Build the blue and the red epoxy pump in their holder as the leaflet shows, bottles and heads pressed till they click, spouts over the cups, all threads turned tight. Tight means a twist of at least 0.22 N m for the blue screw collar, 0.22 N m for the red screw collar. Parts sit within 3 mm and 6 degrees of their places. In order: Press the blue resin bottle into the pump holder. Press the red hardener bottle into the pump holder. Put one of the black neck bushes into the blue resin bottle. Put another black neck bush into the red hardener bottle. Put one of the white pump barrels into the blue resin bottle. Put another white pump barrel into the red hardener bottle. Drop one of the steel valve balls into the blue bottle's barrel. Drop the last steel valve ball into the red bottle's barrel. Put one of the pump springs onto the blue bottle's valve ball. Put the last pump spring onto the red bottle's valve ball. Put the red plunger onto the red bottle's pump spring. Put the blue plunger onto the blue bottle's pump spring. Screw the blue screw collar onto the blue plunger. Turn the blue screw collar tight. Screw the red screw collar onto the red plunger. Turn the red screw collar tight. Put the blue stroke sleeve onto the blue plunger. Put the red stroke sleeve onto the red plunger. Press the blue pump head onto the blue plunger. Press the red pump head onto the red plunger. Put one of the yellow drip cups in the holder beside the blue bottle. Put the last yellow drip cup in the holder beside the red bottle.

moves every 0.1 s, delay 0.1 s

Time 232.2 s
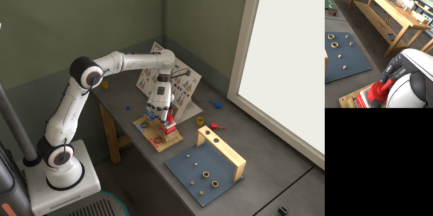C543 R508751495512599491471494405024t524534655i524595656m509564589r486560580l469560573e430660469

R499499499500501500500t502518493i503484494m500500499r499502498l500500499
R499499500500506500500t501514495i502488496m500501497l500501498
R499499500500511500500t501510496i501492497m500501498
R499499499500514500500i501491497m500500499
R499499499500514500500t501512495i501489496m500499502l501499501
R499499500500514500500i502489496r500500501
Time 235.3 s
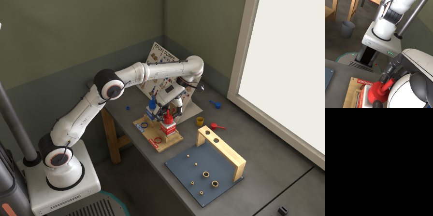C543 R507751495499599484406494468024t520534655i525594656m509564588r485561579l468560572e449674469

hold
Rt509520493i502484493
Rt504509498i501493498
R499499499500502500500t499500500i500499500
Rt500499500i500501500
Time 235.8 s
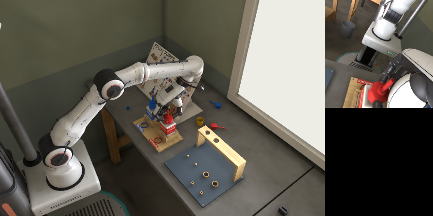C543 R507751495499599484406494468024t520534655i525594656m509564588r485561579l468560572e449674469

Rt500498500i500502500
Rt501498500i500502500
Rt499496502i499503499
Rt499496504i498506501m500498507r500498506l501498505
Rt502499503m500497510r500498505l501498504
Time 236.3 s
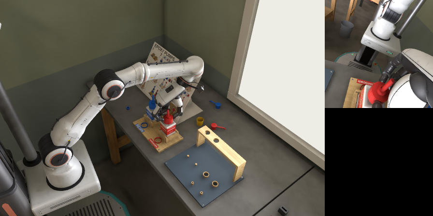C543 R507751495499599484405494469029t519531655i525597656m509564588r485561579l468560572e449674469

Rt504502500i499503502m500498512r500497509l501497508
Rm500500509r500500506l500500505
R499496499500492500500m500501507r500501505l500500505
R499491499500482500500r500500503l501500502
R498485499500470500500r500500503l501500502
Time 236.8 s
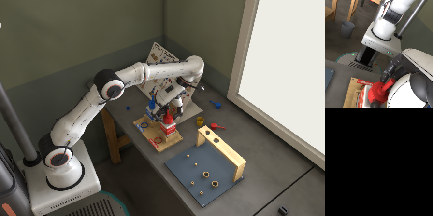C543 R507750495500599484408494461030t523531657i523602658m509562604r486560590l469557581e447673470

R498481498500460500500r500499502l501500502
R498478499499455499500r500499502l501499502
R498478499499455499500
R499481499499462500500r500499501
R499485499499472500500r500499501l500500501
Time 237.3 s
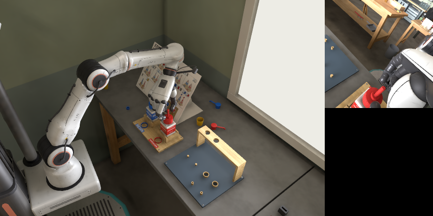C543 R507740495510599490460495409030t522531657i523602658m509562605r486558593l470556584e430659469

R493483505499483498500
R483476513499491497500
R470475526499494496500
R460482539499493494500
R457492548499492493500
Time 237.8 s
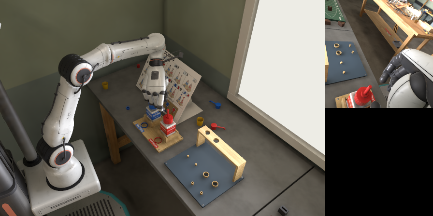C543 R499729504517598492485495401030t522531657i523602658m509562605r486557594l469556585e417654467

R459500552500492494500
R463507553501491494500
R465512555501491494500
R465521551501492495500
R466530545502493495500
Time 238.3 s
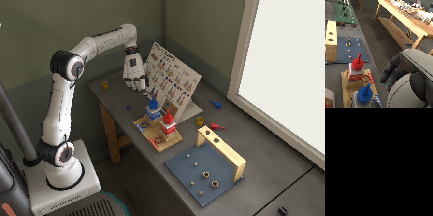C543 R479732533531595495501494400030t522531657i523602658m509562605r486557594l469556585e410657479

R467541536502494496500
R468550526502495498500
R471556516502496499500
R473557509
R477552503502498500500
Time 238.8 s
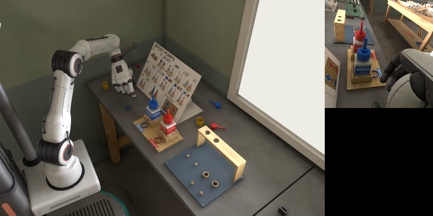C543 R464754549538593498509494401030t522531657i523602658m509562605r486557594l469556585e406663489

R483541500
R490524498
R496509498
hold
hold
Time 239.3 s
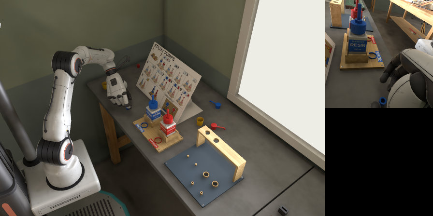C543 R456773550538592500510495401030t522531657i523602658m509562605r486557594l469556585e404667495

hold
hold
hold
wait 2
R496509497t501504498i500496498
R492517496t502509498i501491498
